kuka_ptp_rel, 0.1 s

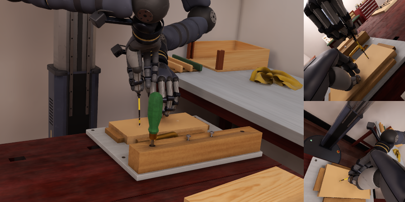R joints 53 17 -64 68 88 -102 -117, 462 -63 120, 1 9 -100, -95 31 2, 0, tips 15 39 125, 21 53 126, 4 53 126, -13 52 122, -27 53 110. L joints 8 25 -61 103 -32 -46 64, 431 9 37, 36 -13 -92, -87 32 -38, 2, tips 15 -39 124, 21 -56 125, 4 -56 125, -13 -56 121, -28 -58 109. Torso joints 916. Base. Camera 1334 -536 391, -82 49 -29, 49 87 7

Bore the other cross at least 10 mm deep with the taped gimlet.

R: PTP_REL {A1 -1.30, A2 1.01, A3 1.45, A4 1.27, A5 0.09, A6 2.34, A7 4.96}
R: SET_thumb({thumb_x 0.5, thumb_y 5.1, thumb_z -2.3})
R: SET_index({index_x -0.5, index_y -0.3, index_z -1.3})
R: SET_middle({middle_x -0.1, middle_y -1.7, middle_z -0.8})
R: SET_ring({ring_x 0.0, ring_y -1.0, ring_z 0.1})
R: SET_little({little_x -0.2, little_y -1.2, little_z 0.0})
L: GRIP(15.8)
